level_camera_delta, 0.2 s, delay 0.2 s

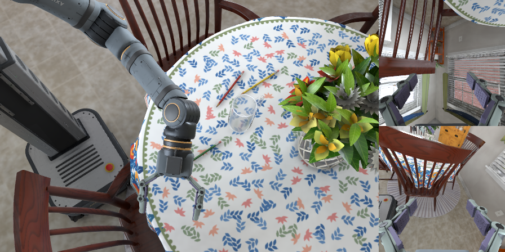R -539 734 -225, 85 48 21, 37 -26 -89, 106. L -66 730 82, -13 39 -91, 99 4 -13, 105. Camera 997, -3 93 38, 100 3 0

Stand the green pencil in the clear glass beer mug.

R500500499 L505515502504508461441
